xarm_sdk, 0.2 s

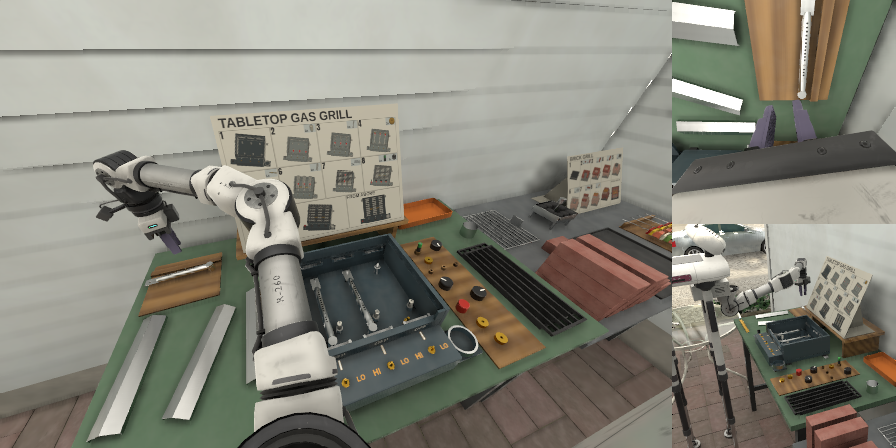R 814 246 1018, 0 -6 -100, 97 23 -1, 25. Base. Head -19 38. Camera 252 -28 1441, 75 -25 -62, -32 -95 0
arm.set_servo_cartesian([814.5, 246.1, 1017.8, -179.3, 3.2, 103.5])
arm.set_gripper_position(193)
base.move(0.0, 0.0, 0.0)
head.move(-18.6, 38.1)

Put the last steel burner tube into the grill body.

arm.set_servo_cartesian([842.2, 288.7, 985.2, -180.2, 3.7, 95.4])
base.move(-0.2, 0.0, 0.0)
